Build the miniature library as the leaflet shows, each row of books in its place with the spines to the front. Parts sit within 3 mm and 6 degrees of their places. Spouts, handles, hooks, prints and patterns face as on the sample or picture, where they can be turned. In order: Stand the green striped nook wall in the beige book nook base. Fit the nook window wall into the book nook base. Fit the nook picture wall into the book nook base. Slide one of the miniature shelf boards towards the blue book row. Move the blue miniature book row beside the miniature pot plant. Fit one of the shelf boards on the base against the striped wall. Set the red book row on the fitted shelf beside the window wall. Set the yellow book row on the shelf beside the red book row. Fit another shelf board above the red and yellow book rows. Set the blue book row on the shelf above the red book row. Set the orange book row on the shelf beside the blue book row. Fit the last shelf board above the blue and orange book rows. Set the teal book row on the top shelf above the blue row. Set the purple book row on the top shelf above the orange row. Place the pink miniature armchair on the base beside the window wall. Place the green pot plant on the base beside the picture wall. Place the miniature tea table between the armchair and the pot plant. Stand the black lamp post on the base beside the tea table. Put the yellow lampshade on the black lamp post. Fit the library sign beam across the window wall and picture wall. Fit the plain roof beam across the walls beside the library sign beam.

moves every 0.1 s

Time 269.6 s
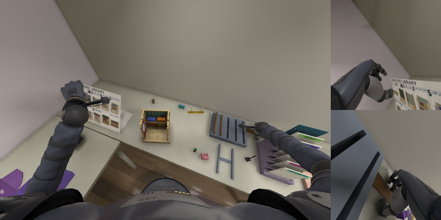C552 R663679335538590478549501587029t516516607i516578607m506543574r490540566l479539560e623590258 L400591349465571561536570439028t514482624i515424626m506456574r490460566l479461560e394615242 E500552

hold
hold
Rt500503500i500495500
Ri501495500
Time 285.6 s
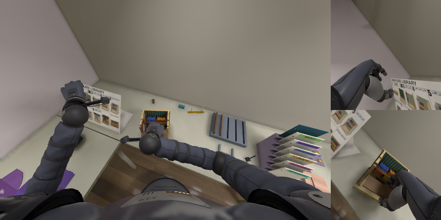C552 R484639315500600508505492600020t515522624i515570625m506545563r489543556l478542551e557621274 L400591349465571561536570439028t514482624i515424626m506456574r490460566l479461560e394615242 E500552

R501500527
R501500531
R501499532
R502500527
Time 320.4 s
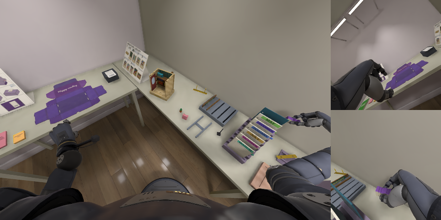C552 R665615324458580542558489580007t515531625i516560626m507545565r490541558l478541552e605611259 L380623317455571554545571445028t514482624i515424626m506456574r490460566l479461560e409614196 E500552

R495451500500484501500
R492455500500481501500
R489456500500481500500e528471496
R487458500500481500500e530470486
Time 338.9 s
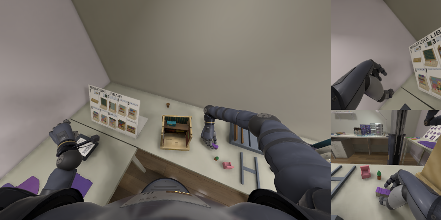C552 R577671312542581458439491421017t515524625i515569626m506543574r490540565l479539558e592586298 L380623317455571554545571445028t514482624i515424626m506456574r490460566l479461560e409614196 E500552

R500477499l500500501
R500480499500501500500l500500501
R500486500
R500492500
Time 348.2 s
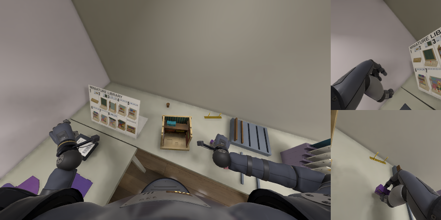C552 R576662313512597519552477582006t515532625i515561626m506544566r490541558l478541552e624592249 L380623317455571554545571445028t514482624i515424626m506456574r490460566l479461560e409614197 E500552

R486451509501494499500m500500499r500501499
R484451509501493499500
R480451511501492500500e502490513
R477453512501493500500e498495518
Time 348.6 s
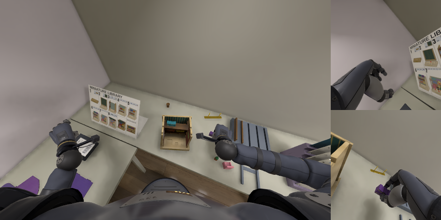C552 R568640317511597522542475587006t515532625i515561626m506544565r490542558l478541552e626588253 L380623317455571554545571445028t514482624i515424626m506456574r490460566l479461560e409614197 E500552

R473455512501493500500
R469458512501493500500
R465461513501493499500
R462465513501493499500
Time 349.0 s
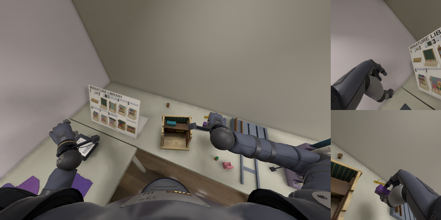C552 R554623323509597524533474591006t515532625i515561626m506544565r490542558l478541552e620591264 L380623317455571554545571445028t514482624i515424626m506456574r490460566l479461560e409614197 E500552

R458470513501493500500e468513540
R454475512501493500500e463511542
R451483509501492500500
R451494502501492500500
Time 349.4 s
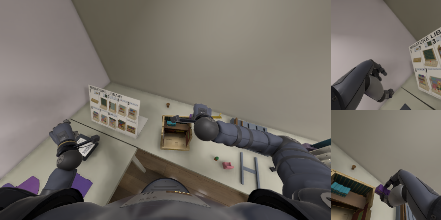C552 R534614327506596527523473594006t515532625i515561626m506544565r490542558l478541552e605596280 L380624317455571554545570445028t514482624i515424626m506456574r490460566l479461560e409614196 E500552

R459513490502493500500
R470528481502494500500e483517497
R484533478501495501500e496514488
R494529481e502510486
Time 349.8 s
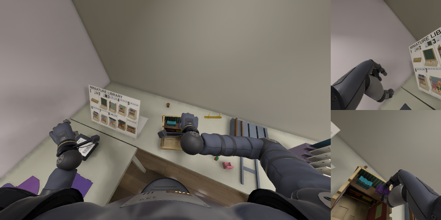C552 R523624320504596529515471594006t515532625i515561626m506544565r490542558l478541552e596603281 L380623317455571554545571445028t514482624i515424626m506456574r490460566l479461560e409614197 E500552

R499520488500499500500
R500511494
hold
R500501499
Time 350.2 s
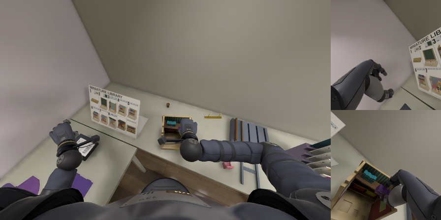C552 R523629317504596529514471595006t515532625i515561626m506544565r490542558l478541552e597605278 L380624317455571554545570445028t514482624i515424626m506456574r490460566l479461560e409614197 E500552

hold
hold
R501503509
R502506518499500500500
R502507523
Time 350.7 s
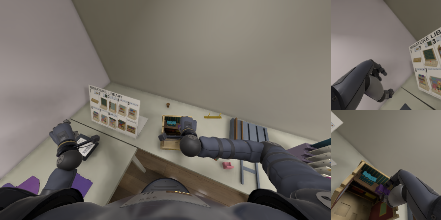C552 R523631322504596528515472595006t515532625i515561626m506544565r490542558l478541552e597605279 L380624317455571554545571445028t514482624i515424626m506456574r490460566l479461560e409614197 E500552

R502508523
R501509516
R501508507
R500505501
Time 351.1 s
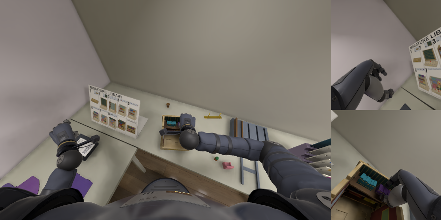C552 R524634328504596528515472595006t515532625i515561626m506544565r490542558l478541552e598604279 L380624317455571554545571445028t514482624i515424626m506456574r490460566l479461560e409614196 E500552

hold
hold
hold
R500501500499500500500t501504499i501496499
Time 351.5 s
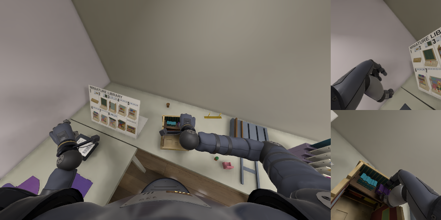C552 R524634328504596528515472595006t515532625i515562626m506544565r490542558l478541552e598604279 L380624317455571554545571445028t514482624i515424626m506456574r490460566l479461560e409614197 E500552

Rt500499500i500499500
Rt500498500i500501500
Rt500497500i500502500
Rt500496500i499503500
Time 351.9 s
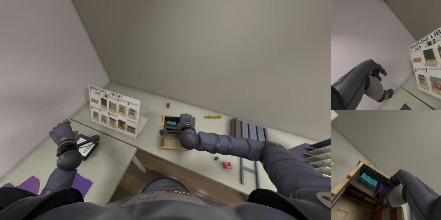C552 R524634328504596527515472595010t515529625i515564626m506544565r490542558l478541552e598604279 L380624317455571554545571445028t514482624i515424626m506456574r490460566l479461560e409614197 E500552

Rt500494500i499507500m500500502r500500502l500500502
Rt500496500i499505500m500501504r500499504
Ri500503499m500500504l501497503
Rm500500504r500500504l501498503
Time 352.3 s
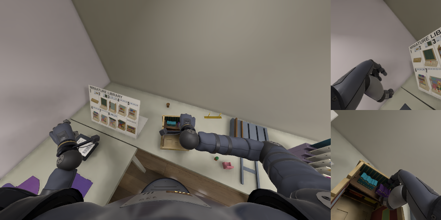C552 R524635328504596527515472595017t515525625i515569626m506544569r490541561l479539555e598604279 L380624317455571554545571445028t514482624i515424626m506456574r490460566l479461560e409614197 E500552

Rl500499503
R500495500m500500502r500500502l500500502
R500488500i500499500m500500502r500500502l500500502e501495506
R500483498m500500502e500494507
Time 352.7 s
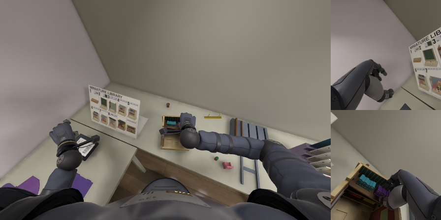C552 R523632328504596527514472595017t515525625i515569625m507544571r490541564l479539558e598603280 L380624317455571554545571445028t514482624i515424626m506456574r490460566l479461560e409614197 E500552

R500482495m500500502r500500502l500500502e500496506
R499485494m500500502r500499501
R500489495
R500494497
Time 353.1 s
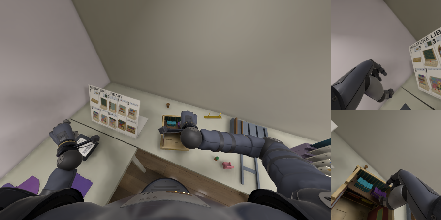C552 R524625325504596527515472595017t515525625i515569625m507544574r490540566l478539560e597602282 L380624317455571554545571445028t514482624i515424626m506456574r490460566l479461560e409614197 E500552

hold
hold
hold
R498500498500497499500t500492500i500508500
R496499496499494496500
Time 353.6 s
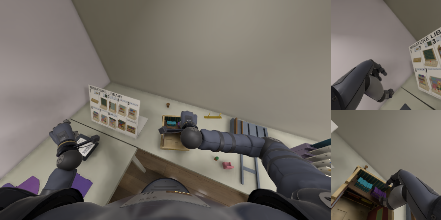C552 R523625325504596527513472595019t515523625i515570625m507544574r490540566l478539560e597602282 L380624317455571554545571445028t514482624i515424626m506456574r490460566l479461560e409614196 E500552

R495499494498490494500
R493499493498487492500
R492499492498486490500
R491499492499485490500
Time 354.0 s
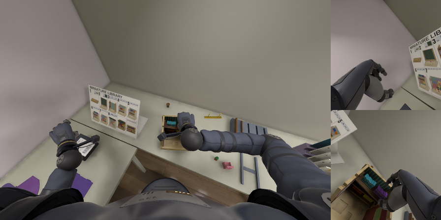C552 R520625322511596526493475596028t514517625i515577625m507544574r490540566l478539560e597600284 L380623317455571554545571445028t514482624i515424626m506456574r490460566l479461560e409614197 E500552

R491499491499484490500e499491510
R491499491500485490500e498491510
R491499491500485490500e497493509
R491499490501485490500e497493508
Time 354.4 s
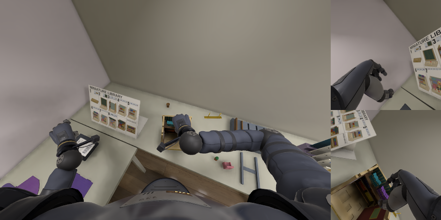C552 R517624318519594529467478592029t514517625i515577625m507544574r490540566l478539560e596597288 L380623317455571554545571445028t514482624i515424626m506456574r490460566l479461560e409614197 E500552

R492499490502485490500e497493508
R492498491502485490500
R496498494502485490500
R500498497503484491500
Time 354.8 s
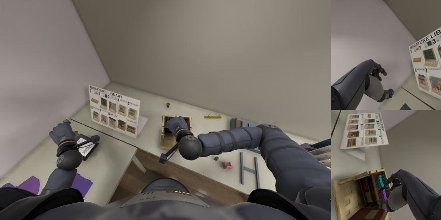C552 R514624315526589537444482581029t514517625i515577625m507544574r490540566l478539560e595594292 L380624317455571554545570445028t514482624i515424626m506456574r490460566l479461560e409614197 E500552

R504500501504484491500
R506503504504485491500
R505508504504485491500
R502511503505485492500
